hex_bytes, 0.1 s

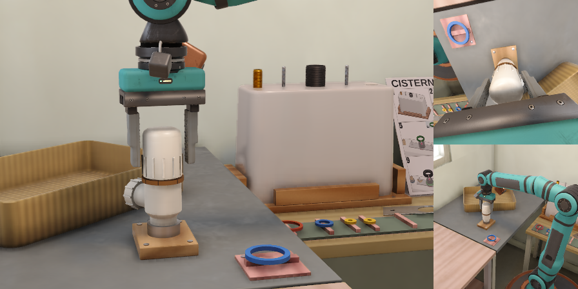R -75 196 911, 0 100 0, -96 0 -29, 66. Camera 326, 0 19 98, 100 0 0

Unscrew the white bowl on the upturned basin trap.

80280C7FF7FE7FD97E667
